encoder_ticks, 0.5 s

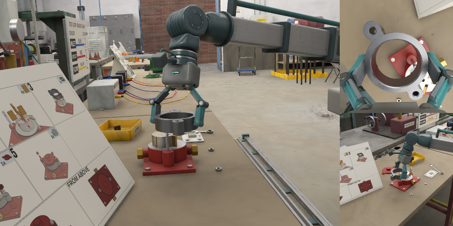R joints -30 99 167 167 10 -81 152, 773 458 116, 18 30 -94, 85 -53 -1, 94. Torso joints 522. Base. Camera 828 1253 302, -5 -98 -20, -100 7 -5
1709,3169,167,167,2160,1129,3778,94,522,0,0,2048

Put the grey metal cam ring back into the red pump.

1789,3168,155,155,2182,1115,3700,80,523,0,0,2048
